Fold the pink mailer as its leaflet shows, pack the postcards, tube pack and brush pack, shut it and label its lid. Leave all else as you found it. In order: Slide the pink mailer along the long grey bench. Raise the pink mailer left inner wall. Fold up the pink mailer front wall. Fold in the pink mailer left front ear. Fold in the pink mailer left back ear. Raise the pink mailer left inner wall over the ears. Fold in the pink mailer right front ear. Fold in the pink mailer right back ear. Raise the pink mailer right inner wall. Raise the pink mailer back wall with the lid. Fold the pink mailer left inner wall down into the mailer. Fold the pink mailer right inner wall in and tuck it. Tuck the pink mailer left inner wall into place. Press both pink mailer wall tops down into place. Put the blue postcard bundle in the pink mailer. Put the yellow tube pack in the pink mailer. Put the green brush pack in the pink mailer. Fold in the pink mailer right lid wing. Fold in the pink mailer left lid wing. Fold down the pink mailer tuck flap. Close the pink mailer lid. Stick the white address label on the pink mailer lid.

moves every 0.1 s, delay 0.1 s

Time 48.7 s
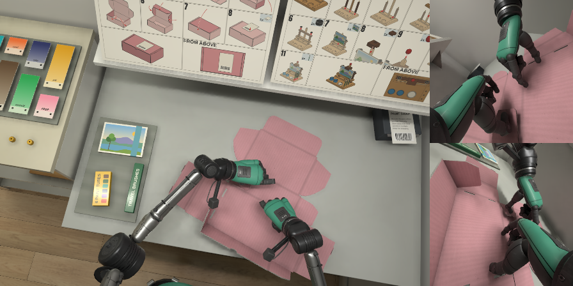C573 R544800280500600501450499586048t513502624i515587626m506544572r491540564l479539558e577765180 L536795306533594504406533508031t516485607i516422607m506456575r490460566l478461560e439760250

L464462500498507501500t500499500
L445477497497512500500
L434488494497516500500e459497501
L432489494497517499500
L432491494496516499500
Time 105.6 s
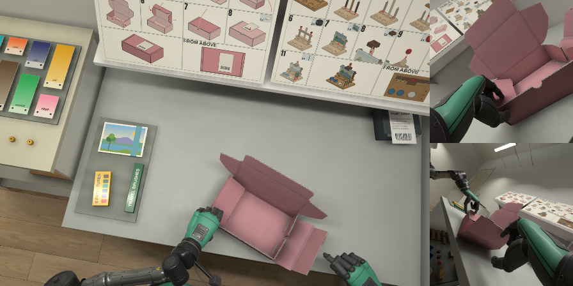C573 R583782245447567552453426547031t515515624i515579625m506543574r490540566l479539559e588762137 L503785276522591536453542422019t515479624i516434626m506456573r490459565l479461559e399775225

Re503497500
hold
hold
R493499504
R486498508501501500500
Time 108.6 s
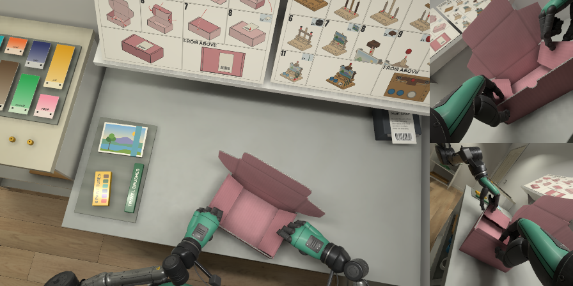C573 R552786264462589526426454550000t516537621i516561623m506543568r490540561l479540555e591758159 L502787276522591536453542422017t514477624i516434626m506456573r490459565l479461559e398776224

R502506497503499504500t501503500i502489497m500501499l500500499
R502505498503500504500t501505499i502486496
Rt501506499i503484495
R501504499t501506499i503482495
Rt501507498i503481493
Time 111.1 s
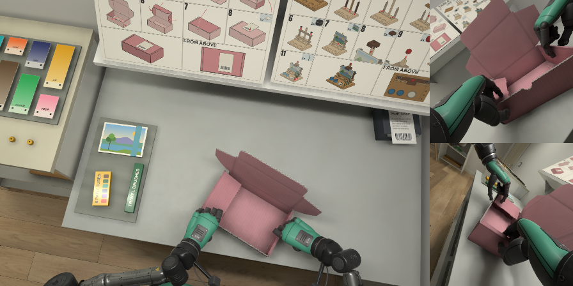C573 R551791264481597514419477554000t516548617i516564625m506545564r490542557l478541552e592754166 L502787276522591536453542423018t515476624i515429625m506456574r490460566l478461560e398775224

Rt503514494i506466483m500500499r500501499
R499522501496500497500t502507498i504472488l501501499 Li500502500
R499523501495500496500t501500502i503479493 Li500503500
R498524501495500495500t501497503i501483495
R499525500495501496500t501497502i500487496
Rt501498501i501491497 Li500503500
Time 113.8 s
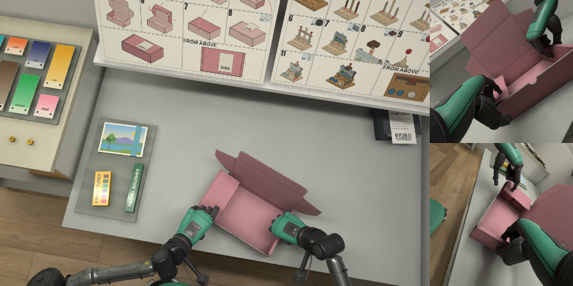C573 R549792265505600498417505556000t515539622i516556623m507545563r490543556l478541551e590750176 L498785276523592532445539426035t515487625i515417625m506456574r490460566l478461560e390768227

L485492508499520500500
L487494510500525498500i501499500
L489494512500525497500i500503501
L490495512500523497500i500505502
L491495512501521498500i500507502
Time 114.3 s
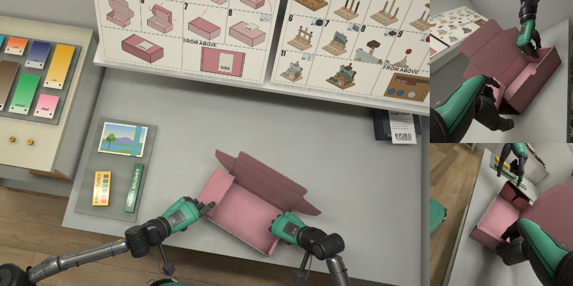C573 R549792265505600498417505556000t515538622i516556623m507545563r490543556l478541551e590750176 L489781279533592520421538451054t515497625i515400624m506456574r490460566l478461560e374746231

L491496512501520498500i500508501
L492496511500519498500i500503501
L496497514500519495500t501495500i500505500e508515503
L502498519500520490500t501489500i500510500
L505500523500521487500t500489500i500511500
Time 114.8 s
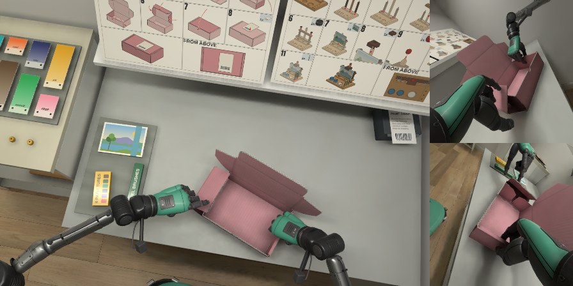C573 R549792265505600498417505556000t515538622i516556623m507545563r490543556l478541551e590750176 L485779284540591510412541478050t515497625i515407626m506456574r490460566l478461560e373739234

L506500525501520487500t499500500i500501500
R501510499 L508500522501518487500t501489499i501511499m500500499r500500498l500500499
L509501518500514487500t502474495i502526495m500500497r500500497l501500497
L510502515498511488500t500501500i499500500m500500501r500500501l501500500
L511503513498509489500t499503501i499497501r500500501
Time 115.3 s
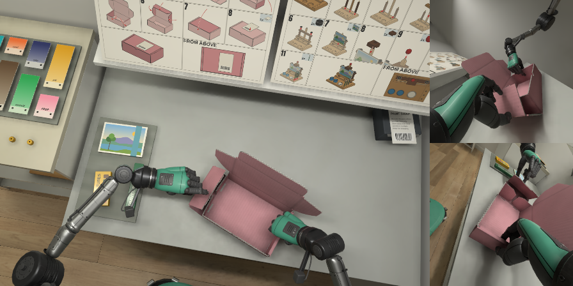C573 R549792265505600498417505556000t515538622i516556623m507545563r490543556l478541551e590750176 L488778295560580494420560508029t515483624i516423625m506456573r490460565l478461559e390757240

L512503512498509489500t499513502i499488502m500500502r500500502l500500502
L512503512498508489500i500494500
L514502506498506491500i500494500
L518502496i500498500
L521505490500501501500i500501500
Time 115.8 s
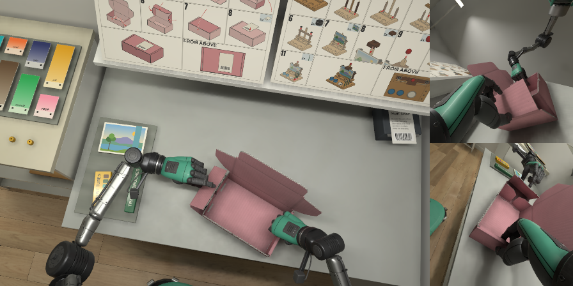C573 R549792265505600498417505556000t515538622i516556623m507545563r490543556l478541551e590750176 L495778300574564479438577517031t517484625i515419625m506456574r490460566l479461560e406762246

L522509489501502504500t497505500i500502500
L520511491502504507500t496511501i500502500
L518513492503506511500t495516501e507492509
L512513495503505511500t495521502
L506513498t495525502
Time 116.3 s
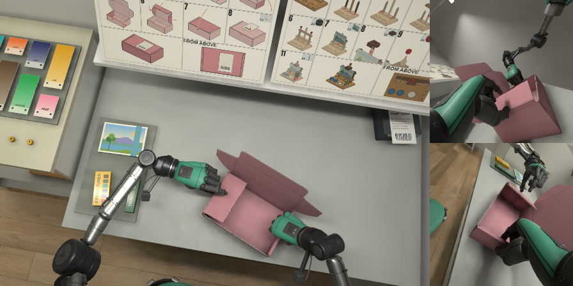C573 R549792265505600498417505556000t515538622i516556623m507545563r490543556l478541551e590750176 L503778296569569477435573522017t517471622i515421625m506456574r490460566l479461560e410761248

Lt496527503
Lt496530502
Lt496533502
L504511500501502505500t496535501
L504506501504507512500t497536501
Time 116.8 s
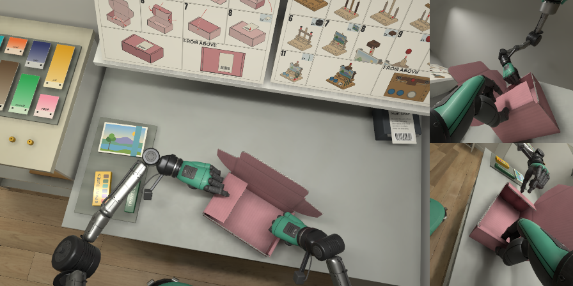C573 R549792265505600498417505556000t515538622i516555623m507545563r490543556l478541551e590750176 L504778295563574477431568527019t515473622i515421625m506456574r490460566l479461560e410759249

L505501502506510516500t497537499
L504499502507511517500t498537497i500499500
L501503503506508513500
L497506505t500510498
L495507506499499499500t500499500i500499500
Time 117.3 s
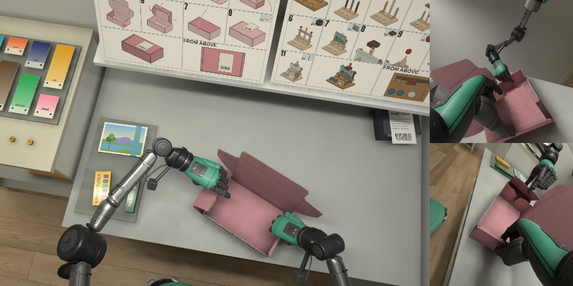C573 R549792265505600498417505556000t516538622i516555623m507545563r490543556l478541551e590750176 L504776295541588477423547543059t513512622i515421625m506456574r490460566l479461560e416751256

L496509504496495493500t501485503
L499511502494493489500t501480503
L501513501494492488500t502480502i500501500
L506516498493493488500t503489501
L512519494493495488500t503487501
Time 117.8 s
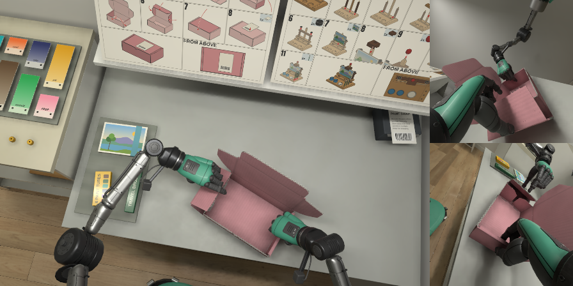C573 R549792265505600498417506556000t515537623i517555623m507545563r490543556l478541551e590750176 L501777298552582478425557535051t512504623i515420625m506456574r490460566l479461560e413754253

L515520492494497490500t503485501i500501500
Lt504485501
Lt505488501i501511499m500500499r500500499l500500499
Lt505481499i503533494m500500497r500500497l500500497
R499510502 Lt505471494i505552486
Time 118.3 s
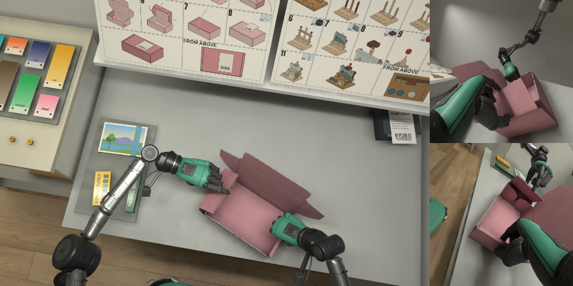C573 R550792264505600497417506556000t516535623i517552623m507545563r490543556l478541551e590750176 L503776296561576478429565529036t512483623i515410625m506456574r490460566l479461560e411758250

Lt505469493i505555484m500500497r500500497l501500497
Lm500500497r500500497
Li505556486m500500497r500500497l501499498
Lt504477494i504557488m500500497r500500497l500499498
Lt503483496i502555490m500500497r500500497l500500498
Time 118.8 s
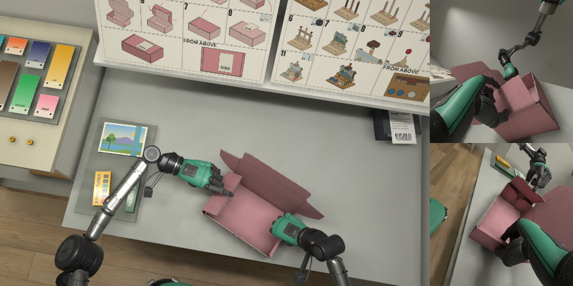C573 R550792264505600497417506556000t516535623i517552623m507545563r490543556l478541551e590750176 L504777296562575477431567529031t513476623i516404623m506456569r490460562l479461556e412759250

Lt502487497i498553492m500500497l500500498
Lt501489498i497552493m500500497r500499498l500499498
L502515500t501492499i499539499l500500499
L503504501500503504500t501497500i500513502m500500501r500500501e501494505
L502490504502505508500t501500500i502499500m500500502l500501501
